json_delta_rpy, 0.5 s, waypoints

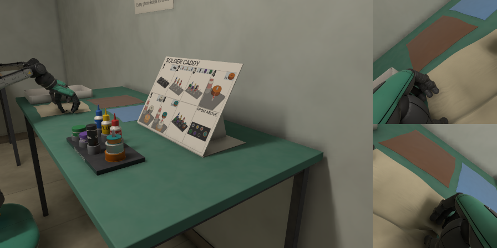R 434 -136 16, 3 9 -100, 99 -10 2, 28, tips 15 26 124, 21 69 125, 4 70 125, -12 64 121, -28 66 110. L 467 56 18, 2 -10 -100, -99 17 -3, 47, tips 15 -15 124, 21 -76 126, 3 -78 126, -13 -77 122, -28 -79 110. Base. Camera 69 -1418 334, 62 72 -30, 76 -65 0

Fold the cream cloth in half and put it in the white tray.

{"right": {"position": {"x": -0.2, "y": 0.0, "z": -1.2}, "thumb": {"thumb_x": 0.2, "thumb_y": -0.1, "thumb_z": 0.2}, "index": {"index_x": 0.0, "index_y": 0.1, "index_z": 0.0}, "middle": {"middle_x": 0.0, "middle_y": -0.3, "middle_z": -0.2}, "ring": {"ring_x": 0.0, "ring_y": 0.7, "ring_z": 0.0}, "little": {"little_x": 0.1, "little_y": 0.6, "little_z": 0.0}}, "left": {"position": {"x": -6.8, "y": 0.6, "z": -1.7}, "rotation": {"roll": -0.1, "pitch": -1.1, "yaw": 0.0}, "grip": 0.47, "thumb": {"thumb_x": 0.0, "thumb_y": -2.0, "thumb_z": 0.0}, "index": {"index_x": -0.1, "index_y": 0.5, "index_z": 0.2}, "middle": {"middle_x": 1.1, "middle_y": 1.2, "middle_z": 0.0}, "ring": {"ring_x": 0.0, "ring_y": -0.1, "ring_z": 0.0}, "little": {"little_x": 0.1, "little_y": -0.2, "little_z": 0.0}}}
